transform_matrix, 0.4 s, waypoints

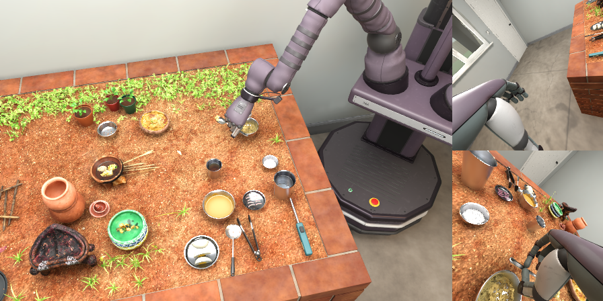R 578 -487 788, -4 -20 -98, 100 2 -5, 0, tips 17 32 122, 18 48 124, 7 38 65, -9 36 57, -23 36 52. L 589 329 1007, 0 0 -100, -100 0 0, 114, tips 15 24 137, 21 -109 141, 4 -109 141, -13 -110 136, -28 -111 118. Camera 1350 -17 1905, -49 -33 -81, -55 83 0
right matrix: -0.034 0.998 -0.044 0.578 0.980 0.025 -0.196 -0.487 -0.195 -0.050 -0.980 0.788; gripper: 0.000; thumb: 0.017 0.032 0.122; index: 0.018 0.048 0.124; middle: 0.007 0.038 0.065; ring: -0.009 0.036 0.057; little: -0.023 0.036 0.052
left matrix: 0.000 -1.000 -0.001 0.589 -1.000 0.000 0.000 0.329 0.000 0.001 -1.000 1.007; gripper: 0.114; thumb: 0.015 0.024 0.137; index: 0.021 -0.109 0.141; middle: 0.004 -0.109 0.141; ring: -0.013 -0.110 0.136; little: -0.028 -0.111 0.118

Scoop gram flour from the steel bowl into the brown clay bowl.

right matrix: 0.099 0.994 -0.037 0.637 0.976 -0.105 -0.191 -0.568 -0.194 -0.017 -0.981 0.787; thumb: 0.016 0.042 0.117; index: 0.019 0.039 0.119; middle: 0.007 0.038 0.066; little: -0.023 0.035 0.052
left matrix: 0.000 -1.000 -0.002 0.589 -1.000 0.000 -0.001 0.329 0.001 0.002 -1.000 1.007
